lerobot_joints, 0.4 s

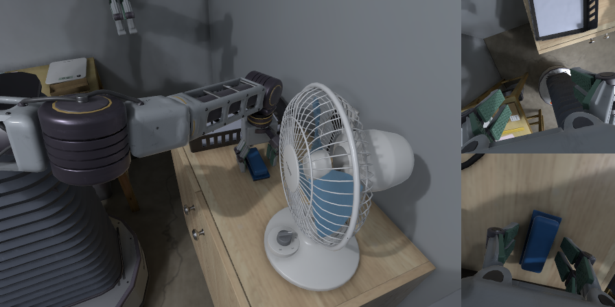R joints 85 28 -103 58 -85 75 -54, 721 -228 26, 0 1 -100, -99 12 0, 79. L joints 100 51 -80 115 -77 103 -114, 476 169 304, 0 0 -100, 0 -100 0, 112. Torso joints 318. Camera 440 -749 612, 26 68 -69, 93 -37 -1
{"right_j1.pos": 85.5, "right_j2.pos": 28.0, "right_j3.pos": -102.6, "right_j4.pos": 57.8, "right_j5.pos": -85.2, "right_j6.pos": 75.1, "right_j7.pos": -53.6, "right_grip.pos": 70, "left_j1.pos": 99.9, "left_j2.pos": 50.8, "left_j3.pos": -80.1, "left_j4.pos": 114.6, "left_j5.pos": -77.0, "left_j6.pos": 103.1, "left_j7.pos": -114.2, "left_grip.pos": 100, "t1.pos": 318.2}

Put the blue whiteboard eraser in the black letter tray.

{"right_j1.pos": 85.3, "right_j2.pos": 27.8, "right_j3.pos": -102.6, "right_j4.pos": 57.5, "right_j5.pos": -85.2, "right_j6.pos": 75.1, "right_j7.pos": -53.7, "right_grip.pos": 35, "left_j1.pos": 99.8, "left_j2.pos": 50.8, "left_j3.pos": -80.1, "left_j4.pos": 114.6, "left_j5.pos": -77.0, "left_j6.pos": 103.1, "left_j7.pos": -114.2, "left_grip.pos": 100, "t1.pos": 318.2}
